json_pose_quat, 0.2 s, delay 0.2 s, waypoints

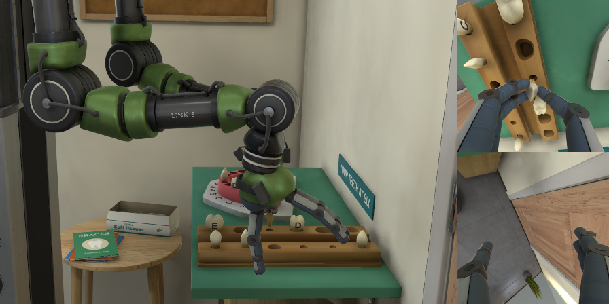R 489 -264 169, 50 -5 -87, 86 -9 50, 126, tips 0 -75 146, 12 74 147, -12 74 147. L 426 139 92, 2 -7 -100, 19 98 -6, 9, tips 0 14 145, 12 -13 146, -12 -12 146. Base. Camera 473 -1195 581, -10 96 -27, 99 11 2
{"right": {"position": [0.489, -0.264, 0.169], "rotation": [0.192, 0.716, 0.648, 0.173], "gripper": 0.126, "thumb": [0.000, -0.075, 0.146], "index": [0.012, 0.074, 0.147], "middle": [-0.012, 0.074, 0.147]}, "left": {"position": [0.426, 0.139, 0.092], "rotation": [0.013, 0.093, 0.995, -0.033], "gripper": 0.009, "thumb": [0.000, 0.014, 0.145], "index": [0.012, -0.013, 0.146], "middle": [-0.012, -0.012, 0.146]}, "base": [0.000, 0.000, 0.000]}

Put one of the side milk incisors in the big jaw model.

{"right": {"position": [0.488, -0.264, 0.169]}, "left": {"position": [0.407, 0.175, 0.148], "rotation": [0.116, -0.257, 0.956, -0.082], "gripper": 0.000, "thumb": [0.000, 0.007, 0.143], "index": [0.012, -0.008, 0.144], "middle": [-0.012, -0.008, 0.145]}, "base": [0.000, 0.001, 0.000]}
